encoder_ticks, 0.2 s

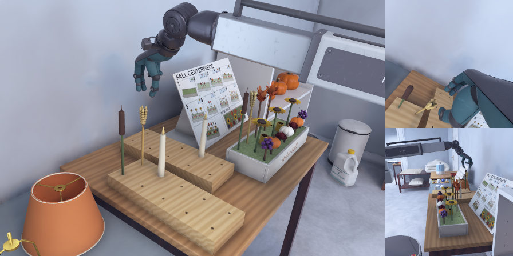R joints 16 95 177 -15 -61 24, 775 -240 288, 0 0 -100, 79 -61 0, 37, tips 15 22 122, 24 73 123, 6 73 123, -8 31 78, -18 32 70. Torso joints 689. Base. Camera 509 574 579, 14 -89 -42, -98 -19 9
2234,3130,177,1883,1358,2325,37,15,22,122,24,73,123,6,73,123,-8,31,78,-18,32,70,689,0,0,2048

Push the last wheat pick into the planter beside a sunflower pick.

2227,3109,182,1877,1380,2342,37,15,22,122,24,73,123,6,73,123,-8,31,78,-18,32,70,689,0,0,2048
